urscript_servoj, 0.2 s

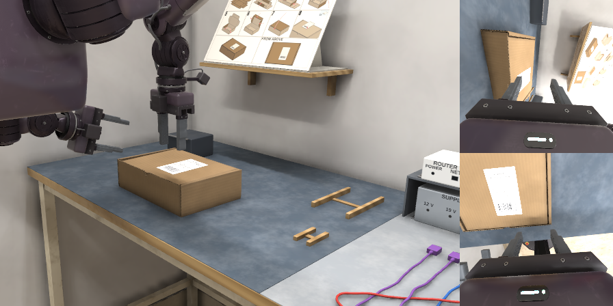R joints 113 17 -117 113 -63 12 11, 392 -37 973, 0 0 -100, -12 -99 0, 58. L joints -12 47 -74 138 71 -18 -89, 358 118 969, 94 -12 -31, 30 -4 95, 60. Torso joints 771. Base. Camera -328 -829 1239, 73 63 -26, 65 -76 2
servoj([1.9712, 0.2994, -2.0419, 1.9800, -1.1036, 0.2123, 0.1864]) # right
rq_move(120) # right
servoj([-0.2129, 0.8276, -1.2837, 2.4051, 1.2443, -0.3054, -1.5551]) # left
rq_move(116) # left
set_torso([0.771])
set_base([0.000, 0.000, 0.0000])

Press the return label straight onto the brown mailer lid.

servoj([2.0266, 0.4162, -2.0271, 2.1184, -1.1347, 0.2212, 0.2011]) # right
rq_move(111) # right
servoj([-0.2126, 0.8279, -1.2832, 2.4048, 1.2445, -0.3063, -1.5544]) # left
rq_move(115) # left
set_base([0.000, 0.000, 0.0001])
